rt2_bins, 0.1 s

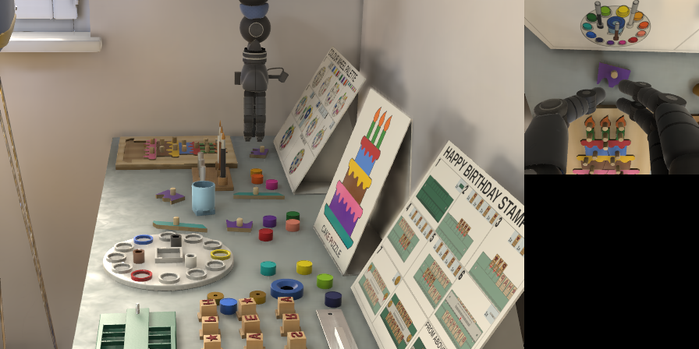R 733 239 63, 0 -1 -100, -15 -99 1, 17, tips 0 -20 176, 15 19 178, -15 18 178. Camera 292 -1867 648, 21 93 -31, 98 -21 2

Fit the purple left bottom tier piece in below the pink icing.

0 131 127 123 127 128 128 227 128 128 128 128 128 128 128 128 128
